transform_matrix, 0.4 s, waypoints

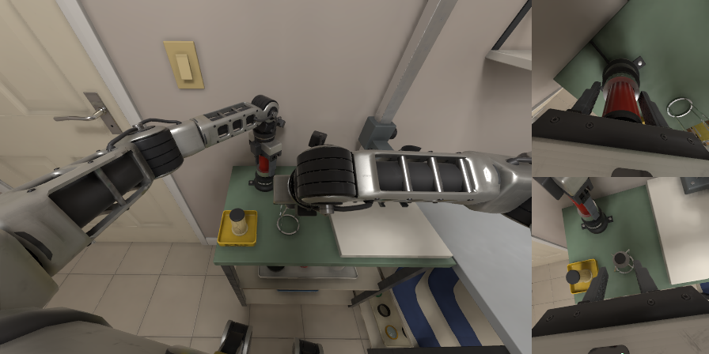R 384 -1 182, 51 10 -85, 19 -98 0, 46. L 575 113 87, 0 0 -100, -65 -76 0, 68. Base. Head 11 45. Camera 119 16 507, 69 14 -71, 20 -98 0
right matrix: 0.835 0.194 0.515 0.384 0.168 -0.981 0.098 -0.001 0.524 0.004 -0.852 0.182; gripper: 0.046
left matrix: 0.758 -0.653 0.001 0.575 -0.653 -0.758 0.001 0.113 0.001 -0.001 -1.000 0.087; gripper: 0.068
base: 0.000 0.000 0.000
head: 0.200 0.793

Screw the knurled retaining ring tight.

left matrix: 0.759 -0.652 0.001 0.575 -0.652 -0.759 0.001 0.113 0.000 -0.001 -1.000 0.087; gripper: 0.048
head: 0.200 0.791
